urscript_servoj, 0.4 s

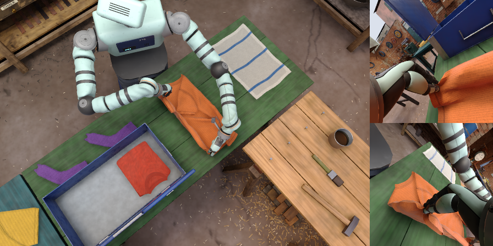R joints 90 32 -59 109 -115 84 146, 392 77 137, 3 -7 -100, -21 97 -8, 0, tips 13 33 106, 20 41 105, 5 42 106. L joints 68 43 -29 54 107 -64 -18, 724 224 60, 12 -27 -96, -75 61 -26, 0, tips 12 -31 105, 18 -42 105, 3 -42 105. Torso joints 159. Base. Camera 977 -9 1470, -29 10 -95, 27 96 2
servoj([1.5773, 0.5672, -1.0248, 1.9034, -1.9985, 1.4708, 2.5447]) # right
rq_move(255) # right
set_thumb([0.013, 0.033, 0.106]) # right
set_index([0.020, 0.041, 0.105]) # right
set_middle([0.005, 0.042, 0.106]) # right
servoj([1.1872, 0.7551, -0.5111, 0.9354, 1.8707, -1.1174, -0.3094]) # left
rq_move(255) # left
set_thumb([0.012, -0.031, 0.105]) # left
set_index([0.018, -0.042, 0.105]) # left
set_middle([0.003, -0.042, 0.105]) # left
set_torso([0.159])
set_base([0.000, 0.000, 0.0000])

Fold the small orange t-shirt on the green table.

servoj([1.6524, 0.4217, -1.0586, 1.8290, -2.0512, 1.4786, 2.6361]) # right
set_thumb([0.016, 0.060, 0.095]) # right
set_index([0.016, 0.028, 0.099]) # right
set_middle([0.004, 0.034, 0.102]) # right
servoj([1.1368, 0.7654, -0.4250, 0.9214, 1.9760, -1.1443, -0.4364]) # left
set_thumb([0.015, -0.055, 0.096]) # left
set_index([0.016, -0.027, 0.098]) # left
set_middle([0.004, -0.035, 0.102]) # left
